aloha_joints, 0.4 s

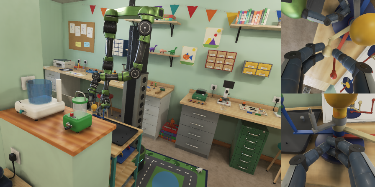R joints -44 -4 35 152 -45 -61, 358 30 793, 86 35 -37, 38 -93 0, 0, tips 0 -5 144, 12 4 146, -12 3 145. L joints -47 0 83 -33 -74 -94, 382 -50 883, -7 -13 -99, 86 49 -12, 13, tips 0 16 146, 12 -15 147, -12 -14 147. Torso joints 819. Base. Camera 1191 1171 1443, -74 -61 -29, -66 75 11
[-0.823, 0.006, 1.448, -0.567, -1.286, -1.647, 0.11, 0.000, 0.016, 0.146, 0.012, -0.015, 0.147, -0.012, -0.014, 0.147, -0.763, -0.071, 0.612, 2.649, -0.792, -1.065, 0.00, 0.000, -0.005, 0.144, 0.012, 0.004, 0.146, -0.012, 0.003, 0.145, 0.819, 0.000, 0.000, 0.000]

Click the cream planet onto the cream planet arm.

[-0.822, 0.014, 1.418, -0.570, -1.267, -1.636, 0.00, 0.000, -0.009, 0.134, 0.012, 0.006, 0.138, -0.012, 0.008, 0.137, -0.760, -0.070, 0.602, 2.646, -0.790, -1.061, 0.00, 0.000, -0.004, 0.144, 0.012, 0.004, 0.146, -0.012, 0.005, 0.146, 0.819, 0.000, 0.000, 0.000]
